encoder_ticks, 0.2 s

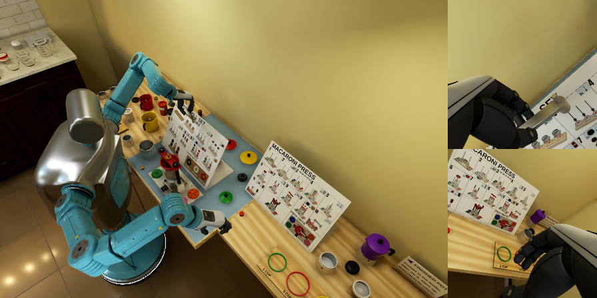R joints 133 53 -97 76 96 -77 14, 598 -350 324, 0 -1 -100, 99 17 0, 36, tips 15 21 125, 24 72 126, 7 73 125. L joints 148 45 -102 113 92 -108 100, 457 251 326, 1 1 -100, -75 -66 -1, 11, tips 15 -34 124, 24 -59 126, 6 -60 125. Torso joints 257. Base. Camera 634 -768 1199, 0 67 -75, 100 0 0
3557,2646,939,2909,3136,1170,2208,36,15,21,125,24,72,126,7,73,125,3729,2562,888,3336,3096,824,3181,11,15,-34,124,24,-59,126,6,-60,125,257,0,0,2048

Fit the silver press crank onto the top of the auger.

3558,2645,940,2907,3137,1169,2208,36,15,22,125,24,71,126,7,73,125,3746,2464,891,3337,3161,836,3278,0,18,-48,119,22,-52,124,6,-55,122,256,0,0,2048
